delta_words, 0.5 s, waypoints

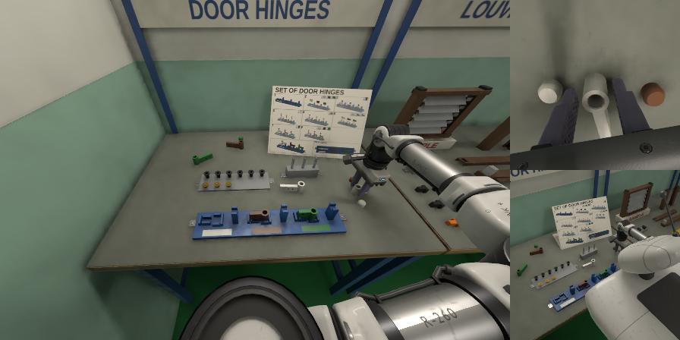R 381 486 409, 1 100 0, -12 0 99, 37. Base. Camera 518, 0 69 72, 100 0 0

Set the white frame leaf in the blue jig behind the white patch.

R right 0 close 22 B500500500
